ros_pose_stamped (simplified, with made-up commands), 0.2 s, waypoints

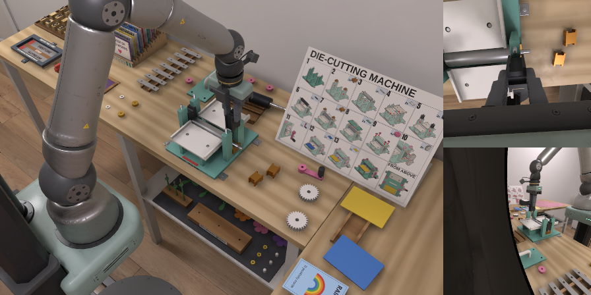R 488 -91 172, 1 -1 -100, 0 -100 1, 24. Camera -168 -634 981, 50 45 -74, 63 -78 -5
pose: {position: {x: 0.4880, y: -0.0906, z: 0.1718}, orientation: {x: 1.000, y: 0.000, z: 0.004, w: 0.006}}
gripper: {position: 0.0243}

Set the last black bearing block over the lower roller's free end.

pose: {position: {x: 0.4881, y: -0.0906, z: 0.1663}, orientation: {x: 1.000, y: 0.001, z: 0.003, w: 0.006}}
gripper: {position: 0.0144}
